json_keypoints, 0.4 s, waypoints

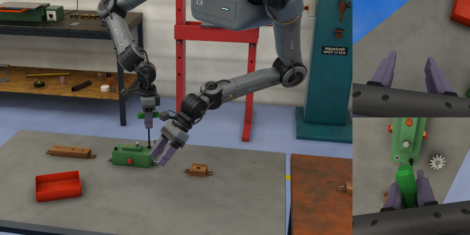R 226 -209 168, 0 0 -100, -44 -90 0, 22. L 354 57 179, 62 -12 -78, -18 -98 0, 52. Base. Camera 1126 1268 971, -52 -75 -41, -82 57 0
{"right": {"points": [226.2, -209.0, 287.9, 234.9, -189.9, 167.9, 216.7, -227.4, 167.8]}, "left": {"points": [279.7, 71.3, 272.1, 347.6, 22.1, 179.1, 360.4, 92.8, 178.8]}, "base": [0.0, 0.0, 0.000]}

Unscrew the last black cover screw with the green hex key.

{"right": {"points": [225.9, -209.5, 288.6, 235.8, -206.3, 168.6, 216.0, -211.5, 168.6]}, "left": {"points": [279.6, 71.4, 272.0, 347.5, 22.0, 179.0, 360.5, 92.7, 178.7]}, "base": [0.0, 0.1, 0.000]}
